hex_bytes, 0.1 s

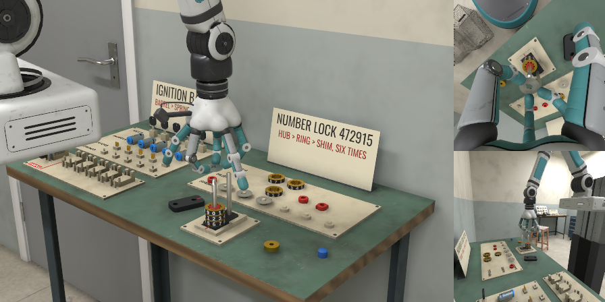R -31 466 1136, 0 100 0, 67 0 74, 29, tips 0 -23 133, 99 -32 139, 13 18 132, -13 17 133, -104 -34 137. Base. Camera 593, -1 35 94, 100 1 0

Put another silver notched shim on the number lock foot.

801805868800800800D6F800800800800800800800800800800800800800800800800800800
